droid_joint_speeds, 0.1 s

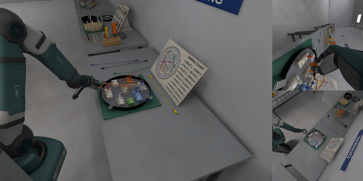R joints 18 19 135 -28 -56, 530 -171 148, 27 -61 -75, 92 40 0, 2, tips 16 34 125, 17 57 126, 6 45 64. Torso joints 625. Base. Camera -225 -399 766, 76 1 -65, 2 -100 0

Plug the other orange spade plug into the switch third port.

[0.01, 0.55, -0.36, -0.21, -0.12, 1.00, 0.000, 0.010, 0.000, -0.001, -0.009, -0.005, 0.000, 0.000, 0.000, 0.000, 0.000, 0.000, 0.00]
